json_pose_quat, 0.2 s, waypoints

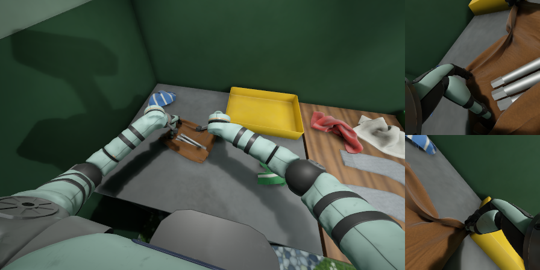R 582 80 829, 21 2 -98, 97 9 21, 0, tips 12 36 104, 18 43 106, 3 40 104. L 526 276 794, -4 0 -100, -100 7 4, 81, tips 13 10 103, 18 -89 104, 4 -91 105. Base. Head 14 49. Camera 121 21 1381, 56 16 -81, 25 -97 -2
{"right": {"position": [0.582, 0.080, 0.829], "rotation": [0.072, 0.671, 0.734, 0.077], "gripper": 0.000, "thumb": [0.012, 0.036, 0.104], "index": [0.018, 0.043, 0.106], "middle": [0.003, 0.040, 0.104]}, "left": {"position": [0.526, 0.276, 0.794], "rotation": [0.015, 0.682, -0.731, -0.017], "gripper": 0.081, "thumb": [0.013, 0.010, 0.103], "index": [0.018, -0.089, 0.104], "middle": [0.004, -0.091, 0.105]}, "base": [0.000, 0.000, 0.000], "head": [0.250, 0.848]}

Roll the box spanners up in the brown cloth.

{"right": {"position": [0.582, 0.080, 0.828], "thumb": [0.017, 0.069, 0.084], "index": [0.015, 0.019, 0.093], "middle": [0.005, 0.031, 0.099]}, "left": {"position": [0.529, 0.276, 0.793], "rotation": [0.018, 0.681, -0.731, -0.019], "thumb": [0.013, 0.010, 0.104], "index": [0.018, -0.090, 0.104]}, "head": [0.248, 0.848]}
